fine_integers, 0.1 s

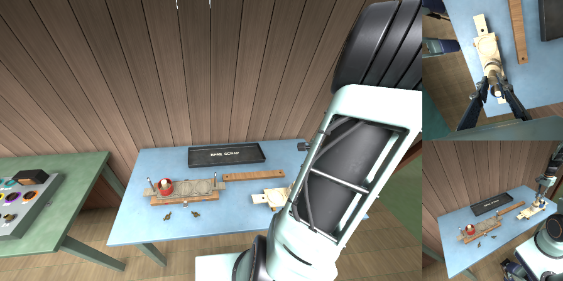R 332 -296 183, 0 -1 -100, 100 2 0, 24. Base. Camera 3 128 718, 74 -6 -67, -8 -100 0
33223,-29626,18295,22009,22360,-61,2450,0,0,0

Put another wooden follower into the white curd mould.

33231,-29526,18095,22014,22368,-45,1493,-9,4,0
